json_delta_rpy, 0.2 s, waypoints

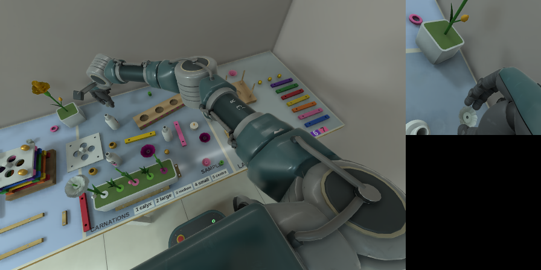R 708 130 77, 1 0 -100, 83 56 1, 28, tips 16 21 125, 23 63 125, 7 65 126, -10 40 63, -21 39 57. Base. Head -26 60. Camera 115 -30 618, 44 -22 -87, -43 -90 0

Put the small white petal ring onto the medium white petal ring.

{"arm": {"position": {"x": -38.1, "y": 9.2, "z": 74.3}, "rotation": {"roll": -0.3, "pitch": 0.1, "yaw": 17.6}, "grip": 0.14, "thumb": {"thumb_x": -0.3, "thumb_y": 5.9, "thumb_z": -0.6}, "index": {"index_x": -0.2, "index_y": -0.7, "index_z": -0.6}, "middle": {"middle_x": -0.1, "middle_y": -4.5, "middle_z": -1.3}, "ring": {"ring_x": 0.0, "ring_y": 1.2, "ring_z": -3.4}, "little": {"little_x": 0.1, "little_y": 1.0, "little_z": -1.6}}, "base": {"forward": 0.0, "left": -0.1, "turn_left": 0.0}, "head": {"pan": -0.1, "tilt": -0.1}}
